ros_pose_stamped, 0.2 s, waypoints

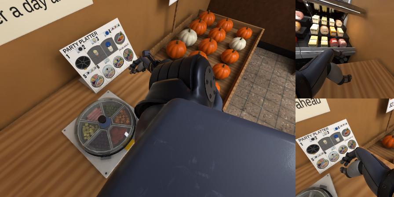R 337 -471 1043, 70 33 -64, 42 -91 0, 7, tips 15 36 124, 24 58 125, 6 58 125, -10 40 66, -21 39 59. L 451 236 1034, 75 -19 -64, -24 -97 0, 50, tips 15 -14 124, 24 -79 125, 6 -79 125, -10 -40 66, -21 -39 60. Base. Head -68 58. Camera 76 -63 1530, 20 -48 -85, -92 -38 0
right_pose: {position: {x: 0.3367, y: -0.4714, z: 1.0426}, orientation: {x: -0.884, y: -0.196, z: -0.414, w: 0.092}}
right_gripper: {position: 0.0072}
right_thumb: {thumb_x: 0.0153, thumb_y: 0.0359, thumb_z: 0.1243}
right_index: {index_x: 0.0241, index_y: 0.0581, index_z: 0.1253}
right_middle: {middle_x: 0.0060, middle_y: 0.0580, middle_z: 0.1250}
right_ring: {ring_x: -0.0100, ring_y: 0.0403, ring_z: 0.0657}
right_little: {little_x: -0.0215, little_y: 0.0390, little_z: 0.0594}
left_pose: {position: {x: 0.4512, y: 0.2355, z: 1.0341}, orientation: {x: 0.898, y: -0.110, z: 0.424, w: 0.051}}
left_gripper: {position: 0.0501}
left_thumb: {thumb_x: 0.0151, thumb_y: -0.0143, thumb_z: 0.1238}
left_index: {index_x: 0.0237, index_y: -0.0793, index_z: 0.1254}
left_middle: {middle_x: 0.0061, middle_y: -0.0795, middle_z: 0.1254}
left_ring: {ring_x: -0.0098, ring_y: -0.0401, ring_z: 0.0659}
left_little: {little_x: -0.0210, little_y: -0.0387, little_z: 0.0599}
base: {forward: 0.0000, left: 0.0000, turn_left: 0.000}
head: {pan: -1.178, tilt: 1.018}

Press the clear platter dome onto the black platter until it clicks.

right_pose: {position: {x: 0.3368, y: -0.4714, z: 1.0429}, orientation: {x: -0.884, y: -0.196, z: -0.414, w: 0.092}}
right_gripper: {position: 0.0066}
right_thumb: {thumb_x: 0.0152, thumb_y: 0.0360, thumb_z: 0.1243}
right_middle: {middle_x: 0.0060, middle_y: 0.0581, middle_z: 0.1250}
right_ring: {ring_x: -0.0100, ring_y: 0.0402, ring_z: 0.0648}
right_little: {little_x: -0.0211, little_y: 0.0392, little_z: 0.0596}
left_pose: {position: {x: 0.4359, y: 0.2860, z: 1.0392}, orientation: {x: 0.906, y: -0.009, z: 0.423, w: 0.001}}
left_gripper: {position: 0.0499}
left_thumb: {thumb_x: 0.0150, thumb_y: -0.0144, thumb_z: 0.1238}
left_middle: {middle_x: 0.0061, middle_y: -0.0798, middle_z: 0.1249}
left_ring: {ring_x: -0.0098, ring_y: -0.0401, ring_z: 0.0658}
left_little: {little_x: -0.0207, little_y: -0.0387, little_z: 0.0599}
head: {pan: -1.177, tilt: 1.018}
